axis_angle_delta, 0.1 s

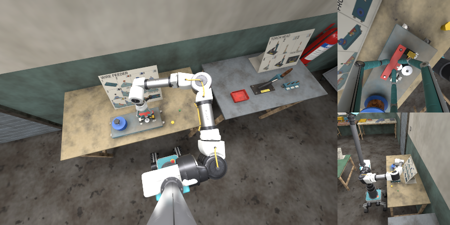R 486 80 75, -2 0 -100, -100 0 2, 27, tips 0 -20 198, 17 10 199, -16 10 199. Base. Camera 119 -17 975, 35 -8 -93, -24 -97 0

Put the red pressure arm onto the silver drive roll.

position: 0.0 0.0 -0.6; rotation: 0.90 -0.28 0.33 0.1; gripper: 1.2; thumb: 0.0 1.4 -0.4; index: -2.1 -1.0 -0.8; middle: 1.9 -1.0 -0.8
base: 0.0 0.0 0.0
